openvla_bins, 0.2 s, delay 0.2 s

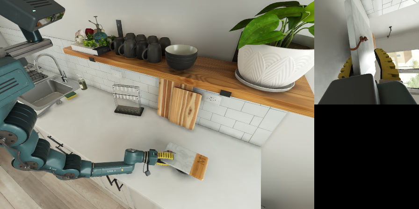R 81 321 832, 98 15 13, 20 -76 -62, 45. Base. Camera 843, -1 -78 -63

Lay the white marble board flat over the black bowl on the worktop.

115 128 128 128 128 128 125 128 128 128
